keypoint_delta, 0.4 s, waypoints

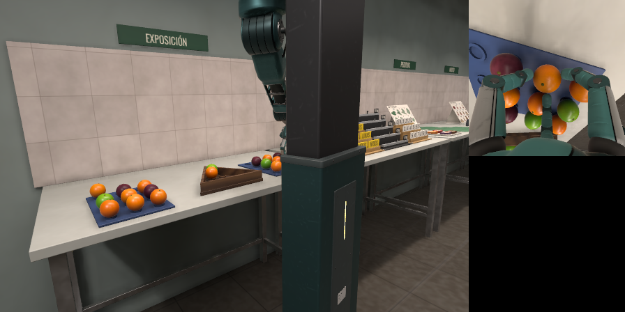R 270 267 1339, -8 100 2, 34 5 -94, 54, tips 0 -35 152, 31 18 152, -31 18 152. Base. Camera 323, -1 19 98, 100 4 0

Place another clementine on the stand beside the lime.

R500504500503500492497500508t500504500i497498500m505497500 B500500500
